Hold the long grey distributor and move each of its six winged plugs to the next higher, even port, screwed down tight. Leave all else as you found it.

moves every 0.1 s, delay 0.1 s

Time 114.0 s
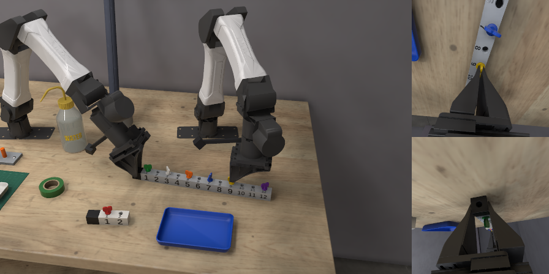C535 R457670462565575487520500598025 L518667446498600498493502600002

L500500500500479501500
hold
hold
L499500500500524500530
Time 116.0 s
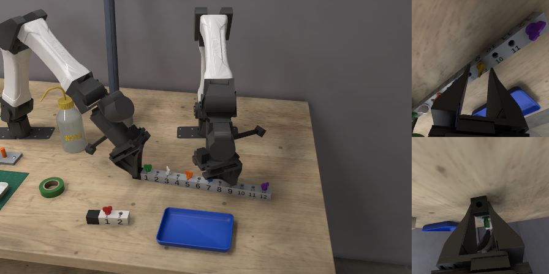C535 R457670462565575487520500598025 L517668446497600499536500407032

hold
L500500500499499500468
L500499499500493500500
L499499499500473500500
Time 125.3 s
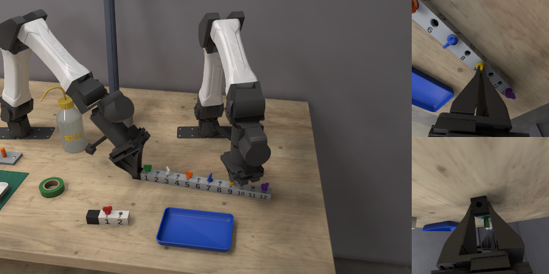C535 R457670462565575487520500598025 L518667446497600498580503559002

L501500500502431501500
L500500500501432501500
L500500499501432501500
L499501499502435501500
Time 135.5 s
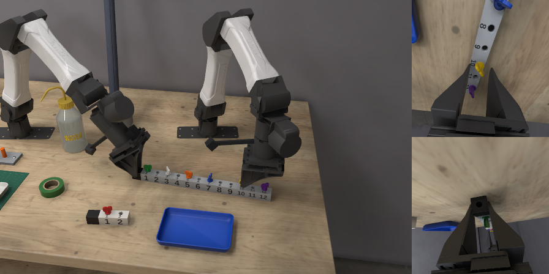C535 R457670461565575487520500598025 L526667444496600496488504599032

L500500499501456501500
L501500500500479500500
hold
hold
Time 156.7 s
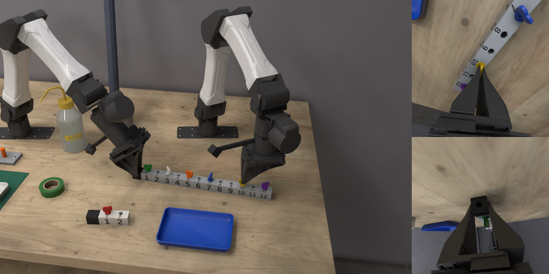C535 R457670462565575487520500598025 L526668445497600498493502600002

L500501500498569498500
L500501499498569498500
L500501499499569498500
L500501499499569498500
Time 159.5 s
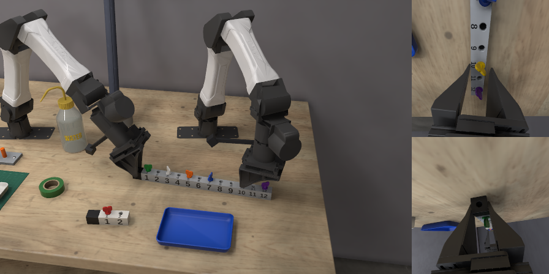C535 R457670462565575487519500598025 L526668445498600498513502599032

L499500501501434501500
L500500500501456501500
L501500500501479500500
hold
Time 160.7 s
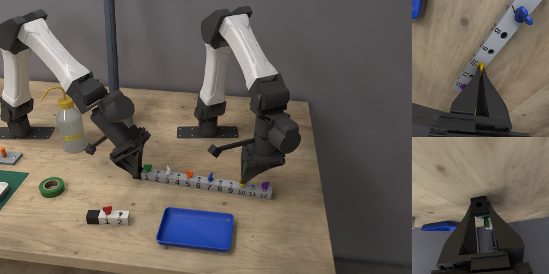C535 R457670462565575487519500598025 L526668445497600498503502600002

L501501499498567498500
L501501499498568498500
L501501499499568498500
L501501499499568498500
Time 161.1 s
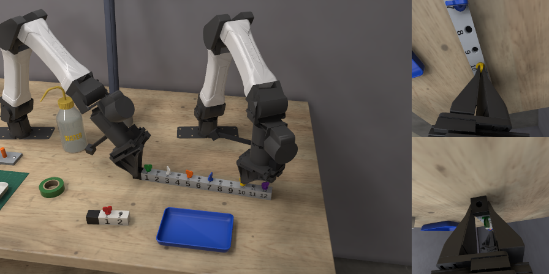C535 R457670462565575487519500598025 L526668445497600498578503562002

L500501499498568499500
L500501499498569499500
L500501500498568499500
L501501501498568498500
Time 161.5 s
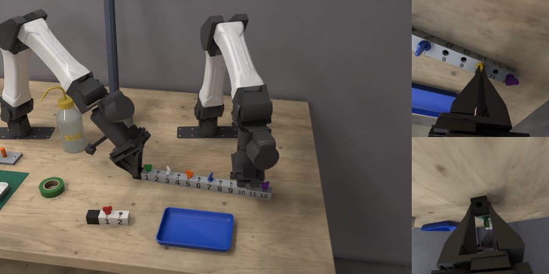C535 R457670462565575487519500598025 L525668445497600499598503480002

L502501502498565499500
L502501502499552499500
L502501501499536499500
L501501501500520499500
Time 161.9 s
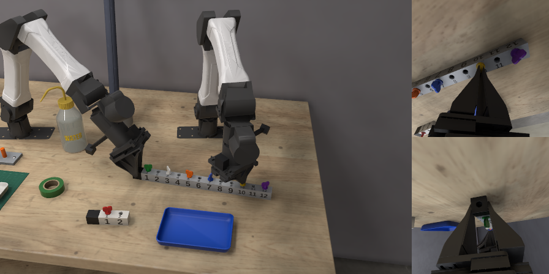C535 R457670462565575487519500598025 L525668445497600498558501419002

L502501501500509499500
hold
hold
L500500500500500500500
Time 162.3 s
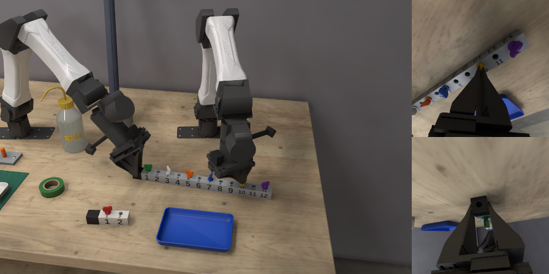C535 R457670462565575487519500598025 L525668446497600498550500414002

hold
hold
hold
L501500500500502500530
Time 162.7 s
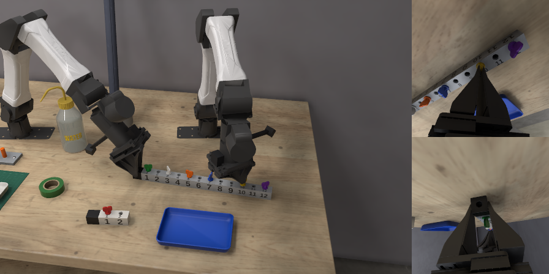C535 R457670462565575487519501598025 L525668445497600497552499414002

hold
hold
hold
L500497501501499500500
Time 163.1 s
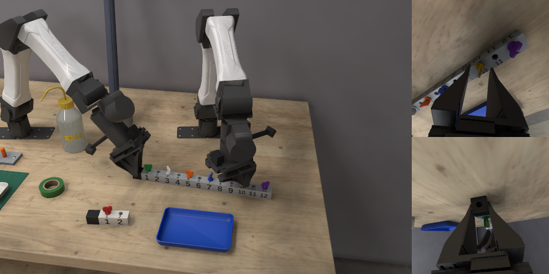C535 R457670462565575487519500598025 L525668445497600497551499414032

L500490501501495499500
L498484501501489500500
L492483502501483500500
L483486504501480500500
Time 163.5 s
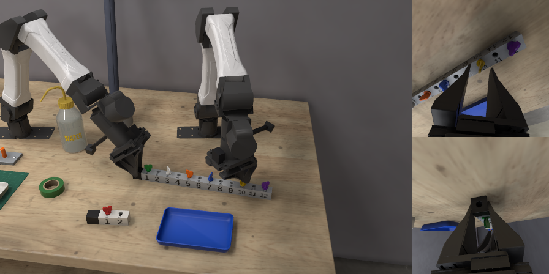C535 R457670462565575487519500598025 L524664446497600498561500421032

L473491506501479500500
L466496508501479500500
L462499509501479500500
L463502509501479500500
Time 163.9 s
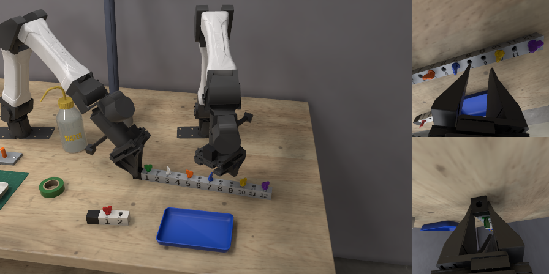C535 R457670462565575487519500598025 L514662448497600499578501437032

L470507507501479500500
L480513504501480500500
L491517503501484500500
L497517501500488500500
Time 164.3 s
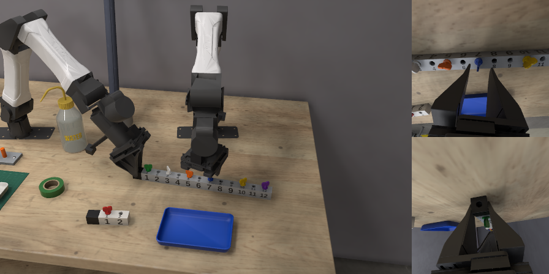C535 R457670462565575487519500598025 L504666450497600499592503461032

L500511501
hold
hold
L500501500
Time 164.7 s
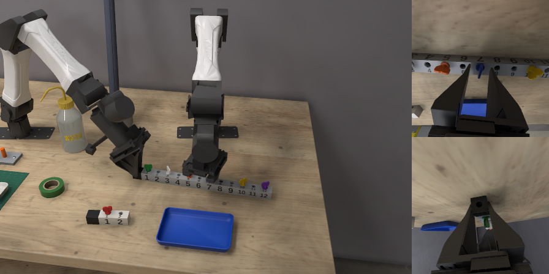C535 R457670462565575487519500598025 L504668450497600499594503466032

L500501500500500500467
hold
hold
hold
L500500499500491500500
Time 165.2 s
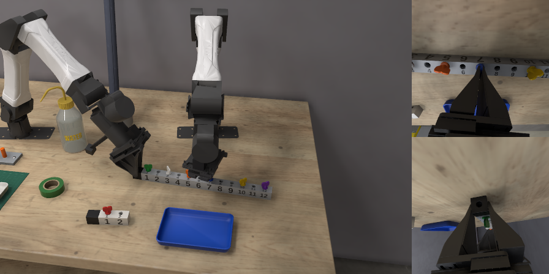C535 R457670462565575487519500598025 L504668450497600499594503466002

L499500499501472500500
L499499499501453500500
L499499498501442501500
L499500498501439501500
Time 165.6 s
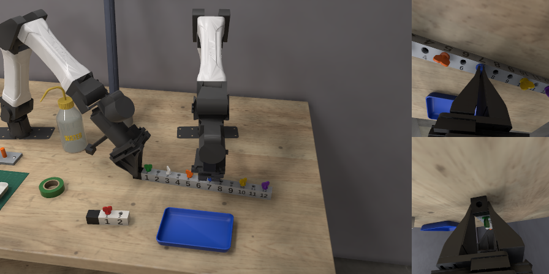C535 R457670462565575487519500598025 L504668450497600499599503515002

L500500498502439501500
L500500498502439501500
L501500498501439500500
L501500499501439500500
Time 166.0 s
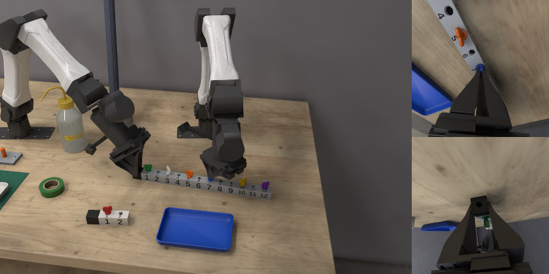C535 R457670462565575487519500598025 L504668450497600499559503581002

L500500499501440501500
L500500500501447501500
L500500500501467500500
hold
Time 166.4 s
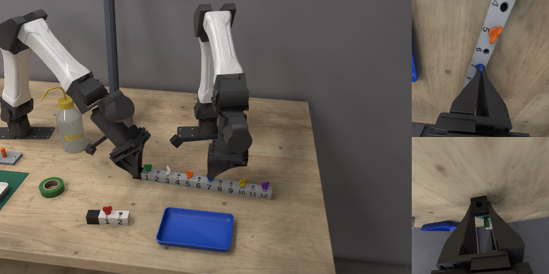C535 R457670462565575487519500598025 L504668450497600498498502600002

hold
L501500500499525500530
L501500500499550499500
L502501499498565499500
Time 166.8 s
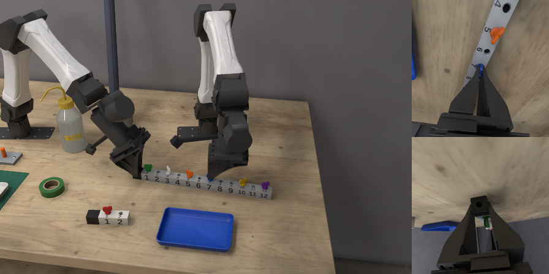C535 R457670462565575487519500598025 L504668450497600498524502597028

L501501500498568499500
L500501500499569499500
L500500500499569499500
L499500499498569499500
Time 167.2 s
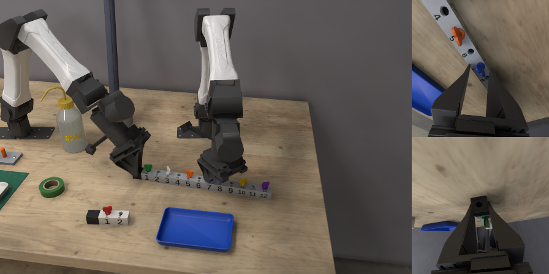C535 R457670462565575487519500598025 L504668450497600499590503543032

L499500500498569499500
L499500500498570499500
L499500500499569499500
L500500501498569499500
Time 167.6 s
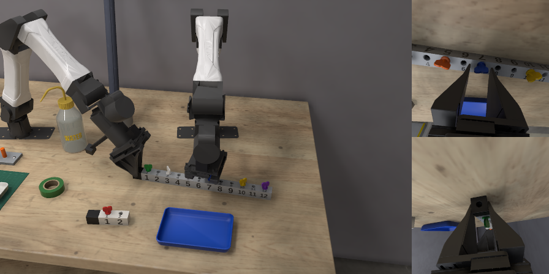C535 R457670462565575487519500598025 L503668450497600499590502456032

L500500501498569499500
L501500501498569499500
L501500501498565500500
L501500501499545500500
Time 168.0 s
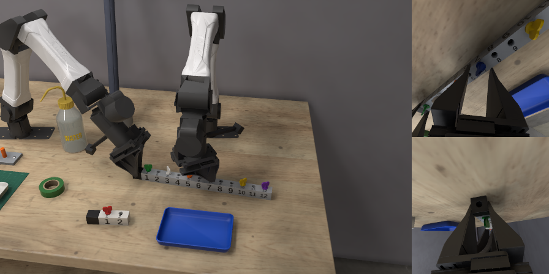C535 R457670462565575487519500598025 L504668450497600499523500403032

hold
hold
hold
L500500499500499500468
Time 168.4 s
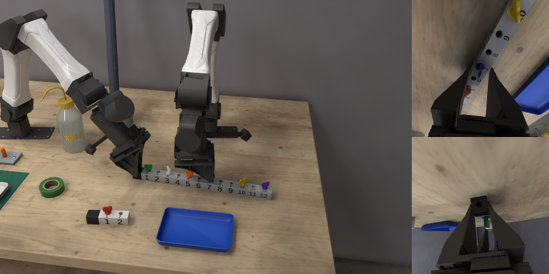C535 R457670462565575487519500598025 L504668450497600500505500400032

L501499499500493500500
L500500499500473500500
L499500499501451500500
L498500499502437500500
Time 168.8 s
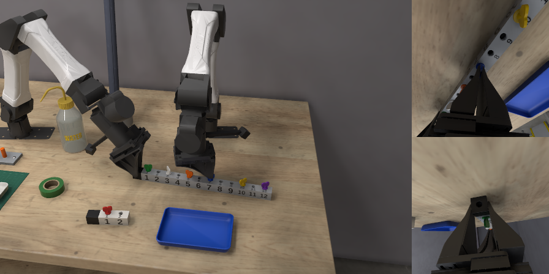C535 R457670462565575487520500598025 L504668450497600499535500406002

L498500498502432501500
L499500498501431501500
L499500498501431501500
L500500498501432501500
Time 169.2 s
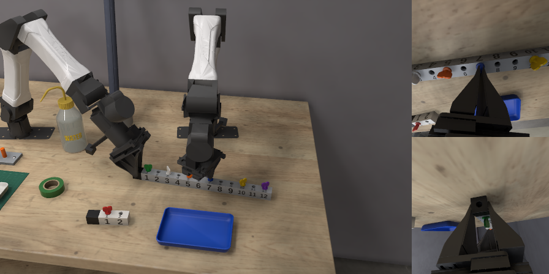C535 R457670462565575487520500598025 L504668450497600499594502467002

L500499497502431501500
L500500498502432501500
L501500498501431500500
L501500498501431500500
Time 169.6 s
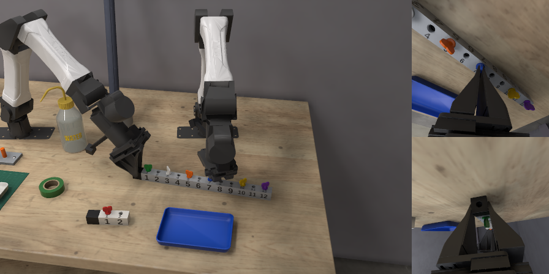C535 R457670462565575487520500598025 L504668450497600499585503553002

L501500499501431501500
L501500499501431501500
L500500500502436501500
L500501500501456500500
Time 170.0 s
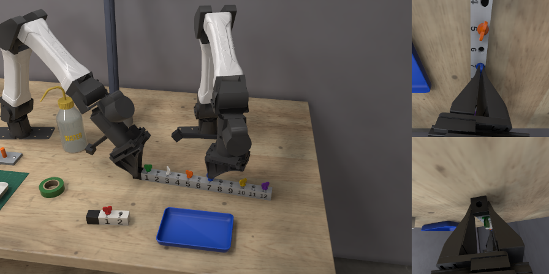C535 R457670462565575487520500598025 L504667449497600498523502597002

hold
L500501500500495500500
hold
L500501500500504500530
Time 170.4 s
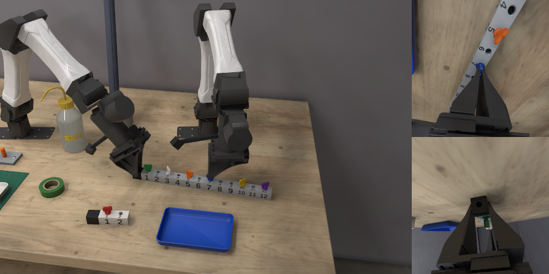C535 R457670462565575487520500598025 L504667449497600498496502600002

L501501500500524500500
L501500499499548499500
L501500499498563499500
L500500500498568499500
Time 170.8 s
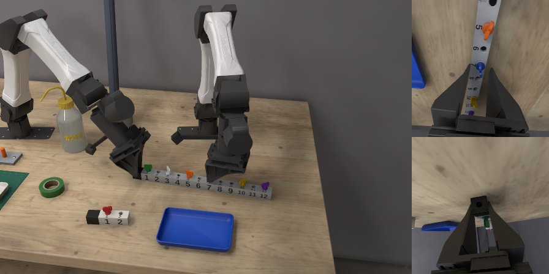C535 R457670462565575487520500598025 L504668449497600498544503590032

L500501500498569499500
L500501500498570499500
L499501500499570499500
L499500500499569499500
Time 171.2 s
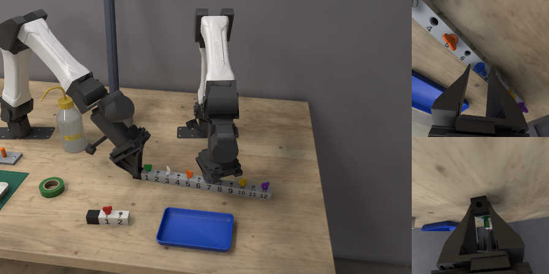C535 R457670462565575487520500598025 L504668449497600498598503522032

L498500500499570499500
L498501500498570500500
L499501501498569500500
L500500501498569499500
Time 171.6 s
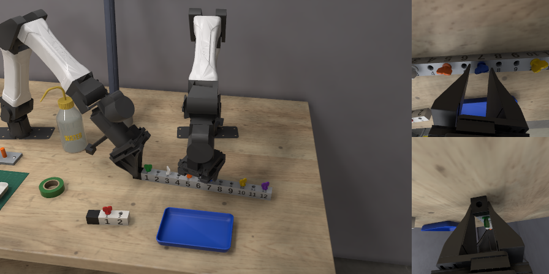C535 R457670462565575487520500598025 L503668450497600499578502437032

L501500501498569499500
L501500501498565499500
L501500501499544500500
L500500500499521500500
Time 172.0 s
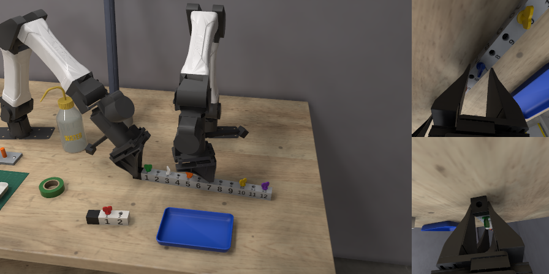C535 R457670462565575487520500598025 L503668450497600500514500401032

hold
hold
L500500500500498500468
L500500499500493500500
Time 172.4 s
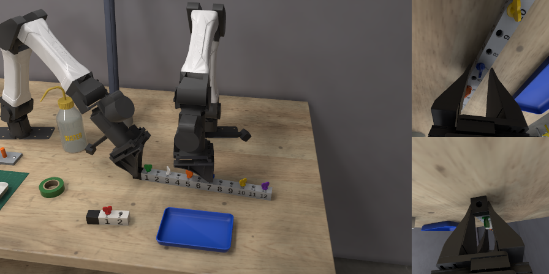C535 R457670462565575487520500598025 L503668450497600499505500400026

L499500498501473500500
L499500498502451500500
L499500498501437501500
L499499498501432501500
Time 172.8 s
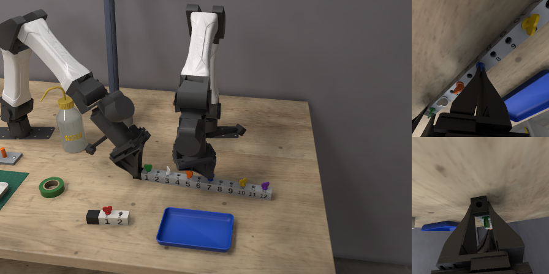C535 R457670462565575487520500598025 L503668450497600500553501415002

L500500498501431501500
L500500498502431501500
L500500498502432501500
L501500498502431500500
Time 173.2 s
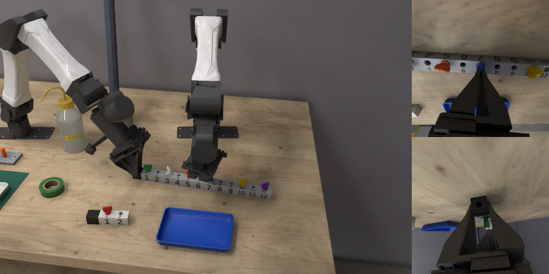C535 R457670462565575487520500598025 L504668450497600499599503488002

L501500498501431500500
L501500498501431501500
L501500499501431501500
L502500499502431501500
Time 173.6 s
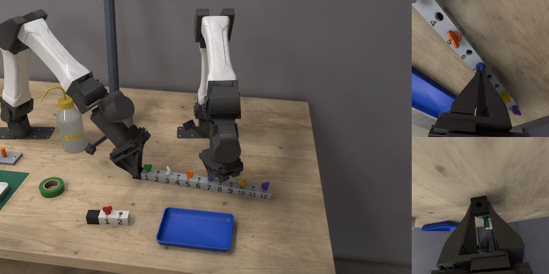C535 R457670462565575487520500598025 L504668449497600499572503570002

L501500500502431500500
L500500500501436500500
L500500500501456500500
L500500500500479501500
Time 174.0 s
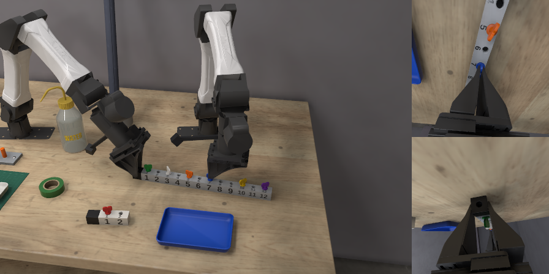C535 R457670462565575487520500598025 L504667449497600499501501600002

hold
L499500500500499500500
hold
L500500500500504500530
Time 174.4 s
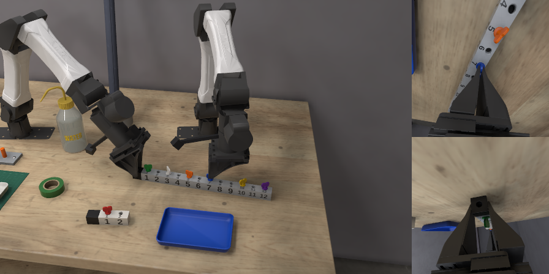C535 R457670462565575487520500598025 L504667449498600499496501600002

L500500499499525500500
L501500499499548499500
L501500499499564499500
L500501500499569499500
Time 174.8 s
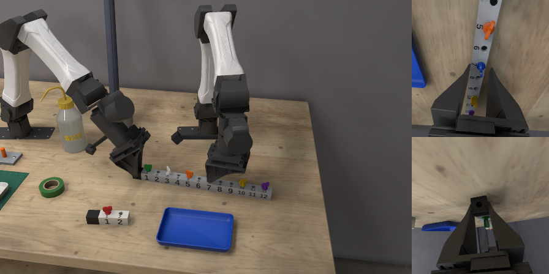C535 R457670462565575487520500598025 L504667449497600498534502594032

L499501500498570499500
L499501500498570500500
L499500501499569499500
L499500501499569499500
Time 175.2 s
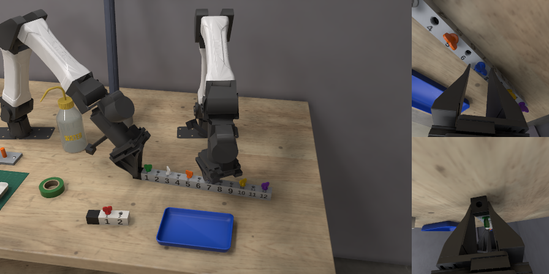C535 R457670462565575487520500598025 L504668449497600499595503531032

L499500500498569499500
L499501500498570500500
L499501501498570500500
L499501501498570499500
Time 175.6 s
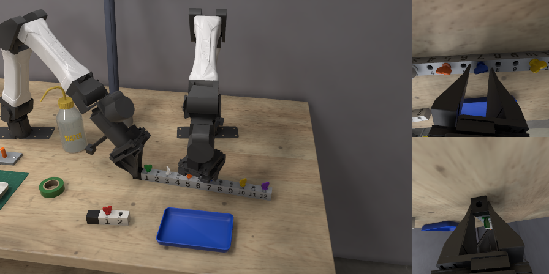C535 R457670462565575487520500598025 L503668450497600499577502436032

L500500501498569499500
L501500501498565500500
L501500500499544500500
L501500500499521500500
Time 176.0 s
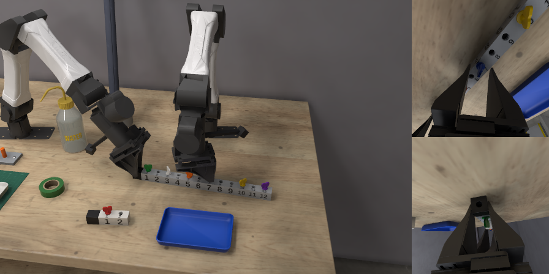C535 R457670462565575487520500598025 L503668450497600500509500400032

hold
hold
L500500500500498500468
L500500500500493500500
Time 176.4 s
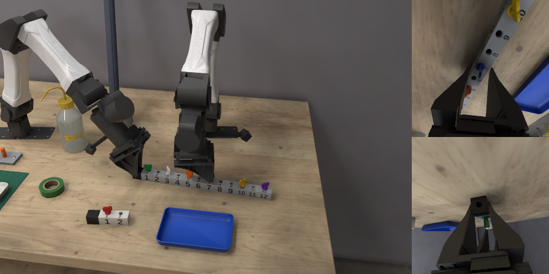C535 R457670462565575487520500598025 L504668450497600500505500400019

L500500499501473500500
L499500499501451500500
L498500499502436500500
L498499499502432501500
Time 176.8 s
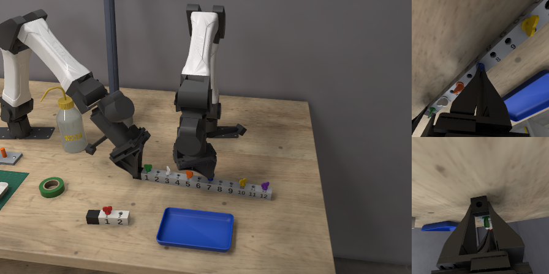C535 R457670462565575487520500598025 L504668450498600500553501415002

L499500498501431501500
L500500498501432501500
L500500498501432501500
L501500498502431501500
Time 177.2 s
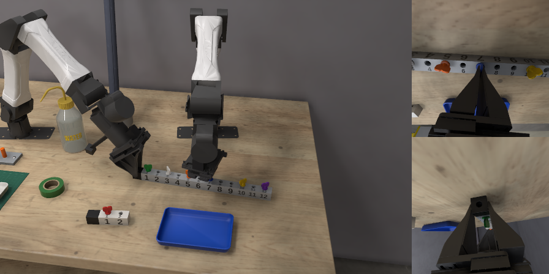C535 R457670462565575487520500598025 L504668450497600499599503489002

L501500498502431501500
L501500498502431500500
L502500498501431500500
L502500499501431500500
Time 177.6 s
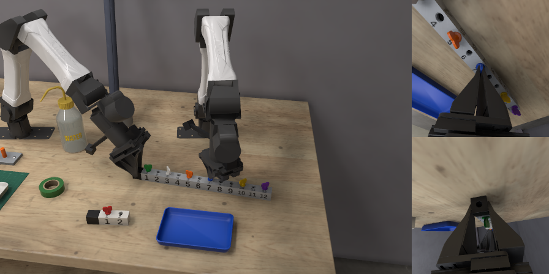C535 R457670462565575487520500598025 L504668449497600499571503570002

L501500499501432500500
L500500500502436501500
L500501500501457501500
L500501500500480500500
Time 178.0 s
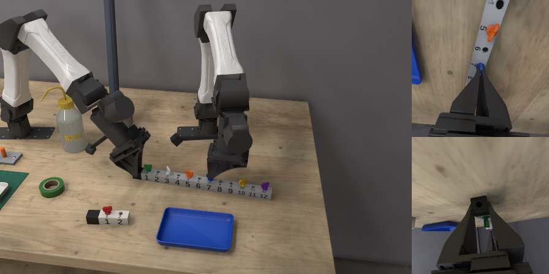C535 R457670462565575487520500598025 L504667449497600499501502600002

hold
hold
L501501500500524500530
L501500500499549499500
